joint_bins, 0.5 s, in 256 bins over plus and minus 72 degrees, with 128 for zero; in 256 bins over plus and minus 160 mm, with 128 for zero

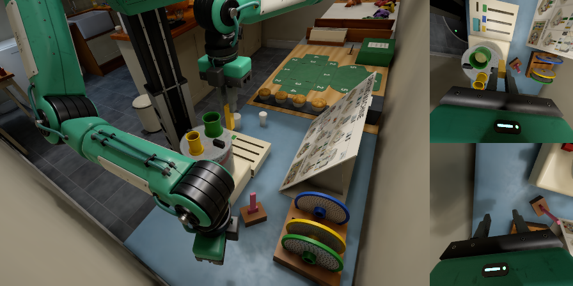R joints 29 17 -32 73 28 -90 -22, 620 -226 171, 0 0 -100, -70 71 0, 50. L joints 64 16 -91 109 63 -91 23, 423 -30 336, 0 0 -100, 94 33 1, 16. Torso joints 944. Base. Camera 778 -278 628, -64 34 -69, 58 81 -13

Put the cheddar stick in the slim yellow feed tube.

128 128 128 128 128 128 128 116 131 105 130 117 133 121 139 33 129 128 128 128
